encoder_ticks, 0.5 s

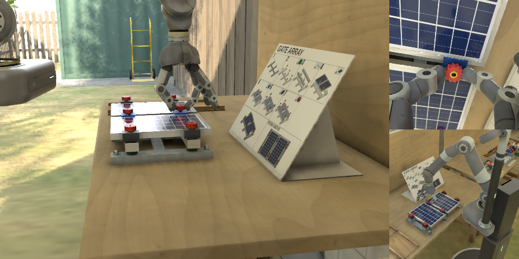R joints -25 27 1 115 -12 43 -2, 494 213 100, 0 0 -100, 95 31 0, 23, tips 0 -25 175, 30 95 176, 0 21 177, -30 95 176. Torso joints 803. Base. Camera 555 -1069 348, -2 97 -25, 100 1 -1
1764,2358,2064,3360,1907,2540,2022,23,0,-25,175,30,95,176,0,21,177,-30,95,176,803,0,0,2048

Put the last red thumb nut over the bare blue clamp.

1599,2368,1870,3359,2050,2551,2641,8,0,-18,173,30,96,175,0,13,175,-30,95,176,803,0,0,2048
